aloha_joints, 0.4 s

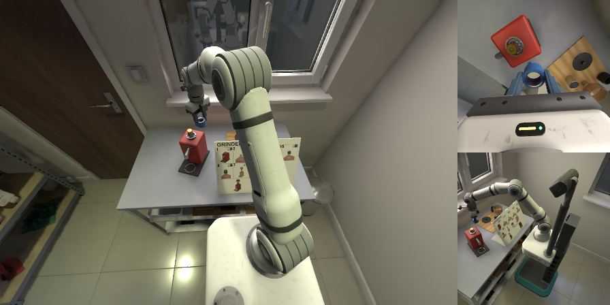R joints -25 34 83 0 63 -23, 605 252 1095, 0 -1 -100, 75 -66 0, 43. Torso joints 575. Base. Camera -1 146 1600, 62 -3 -78, -5 -100 0
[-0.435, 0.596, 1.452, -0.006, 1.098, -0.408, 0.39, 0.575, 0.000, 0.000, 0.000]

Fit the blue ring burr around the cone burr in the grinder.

[-0.527, 0.657, 1.349, -0.001, 1.137, -0.454, 0.34, 0.575, 0.000, 0.000, 0.000]
